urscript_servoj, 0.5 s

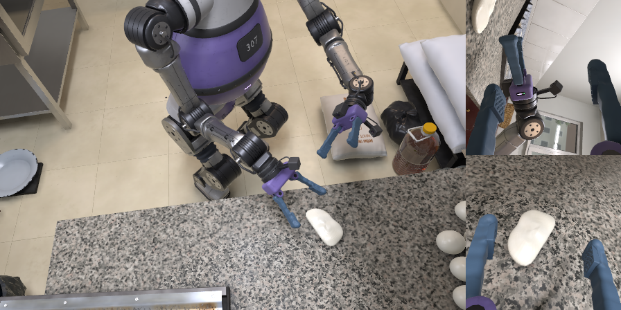R joints 10 -3 12 111 8 -60 166, 588 -317 75, 88 -1 -47, -1 -100 1, 100. L joints 41 1 -46 68 -70 37 -132, 566 -158 137, 21 -98 1, 58 14 80, 97. Torso joints 166. Camera 764 -701 960, -41 37 -83, 77 63 -9
servoj([0.1708, -0.0606, 0.2113, 1.9418, 0.1334, -1.0426, 2.8956]) # right
rq_move(0) # right
servoj([0.7075, 0.0128, -0.7952, 1.1813, -1.2265, 0.6407, -2.3044]) # left
rq_move(8) # left
set_torso([0.166])

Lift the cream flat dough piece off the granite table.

servoj([0.2309, -0.0778, 0.1723, 1.8791, 0.0202, -1.0868, 2.9845]) # right
servoj([0.7146, -0.0274, -0.7700, 1.1082, -1.2089, 0.6757, -2.4104]) # left
